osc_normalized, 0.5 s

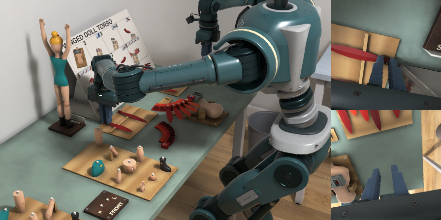R 334 -187 139, 0 0 -100, 0 -100 0, 22. L 523 216 24, 0 -1 -100, 100 -1 0, 11. Base. Camera -338 1396 909, 41 -76 -50, -88 -47 1

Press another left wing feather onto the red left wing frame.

[0.000, 0.000, 0.000, 0.000, 0.000, 0.000, 0.61, -0.069, -0.031, 0.263, 0.000, -0.002, -0.103, 0.84, 0.000, 0.000, 0.000]
